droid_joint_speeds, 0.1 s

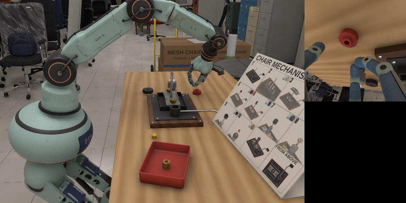R joints -20 39 68 21 76 146, 477 286 906, -33 31 -89, -68 -73 0, 39, tips 0 -67 147, 7 3 146, -7 3 146. Torso joints 194. Base. Camera 454 -907 1304, -14 91 -39, 99 15 0

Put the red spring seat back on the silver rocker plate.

[0.00, 0.20, 0.02, 0.02, -0.20, -0.08, 0.74, 0.000, 0.000, 0.000, 0.000, 0.000, 0.000, 0.000, 0.000, 0.000, 0.000, 0.000, 0.000, 0.00]
